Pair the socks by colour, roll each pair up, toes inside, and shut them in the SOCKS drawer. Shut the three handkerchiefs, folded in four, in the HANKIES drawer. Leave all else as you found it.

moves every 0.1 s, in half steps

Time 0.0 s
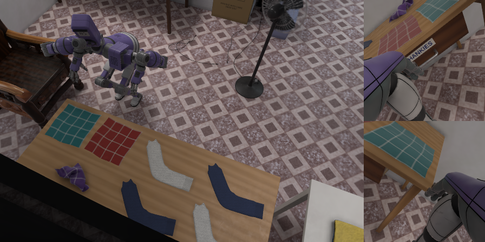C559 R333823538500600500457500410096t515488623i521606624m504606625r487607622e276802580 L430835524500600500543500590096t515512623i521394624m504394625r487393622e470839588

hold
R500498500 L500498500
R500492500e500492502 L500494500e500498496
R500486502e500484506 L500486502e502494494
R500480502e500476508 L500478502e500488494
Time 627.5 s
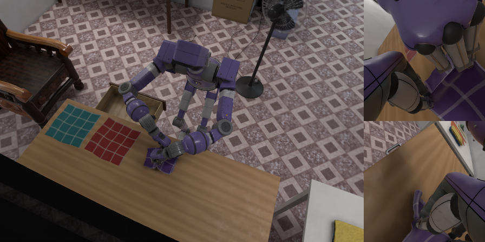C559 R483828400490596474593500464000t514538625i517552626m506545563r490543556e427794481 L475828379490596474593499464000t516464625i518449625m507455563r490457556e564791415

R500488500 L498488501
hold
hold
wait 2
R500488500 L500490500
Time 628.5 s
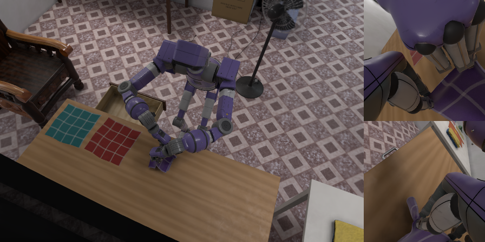C559 R483819400490596474593500464000t514538625i517552626m506545563r490543556e427790480 L475819379490596474593499463000t516464625i518449625m507455563r490457556e564787414

R501450502 L501450502
R500460500e498474494 L501460502
R500472500 L500472500e501478497
R500486500 L500486500
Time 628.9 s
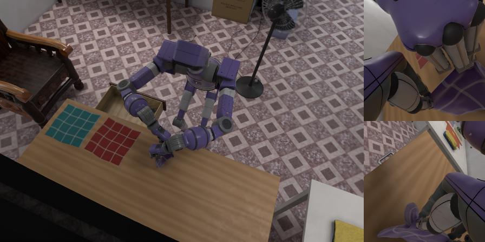C559 R483810401490596474593500464000t514538625i517552626m506545563r490543556e427785478 L475810380490596474593499463000t516464625i518449625m507455563r490457556e563782413

hold
R500500500
hold
hold
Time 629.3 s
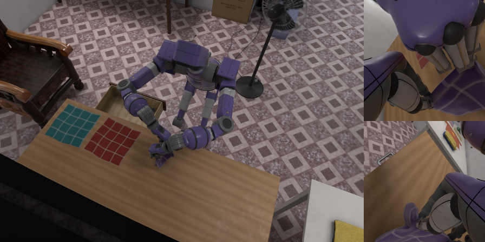C559 R483810401490596474593500464000t514538625i517552626m506545563r490543556e427785478 L475810380490596474593499464000t516464625i518449625m507455563r490457556e564781413

hold
hold
hold
hold
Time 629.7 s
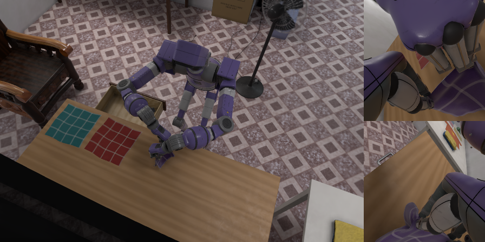C559 R483810401490596474593500464000t514538625i517552626m506545563r490543556e427785478 L475810380490596474593499464000t516464625i518449625m507455563r490457556e564781413

hold
hold
hold
hold
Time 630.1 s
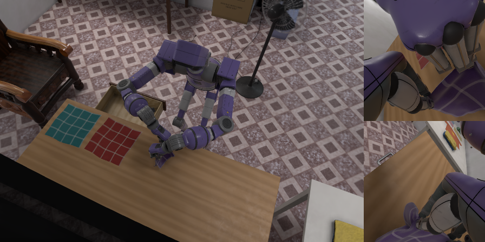C559 R483810401490596474593500464000t514538625i517552626m506545563r490543556e427785478 L475810380490596474593499464000t516464625i518449625m507455563r490457556e564781413

hold
hold
hold
hold
